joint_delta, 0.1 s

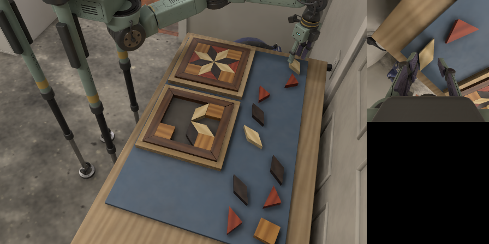R joints -49 99 85 58 -96 -99 28, 839 214 69, -1 -1 -100, -62 -78 1, 47. Torso joints 608. Base. Camera 716 -825 878, -19 58 -79, 95 31 0

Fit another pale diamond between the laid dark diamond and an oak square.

R505498504495508506497500 B500500500
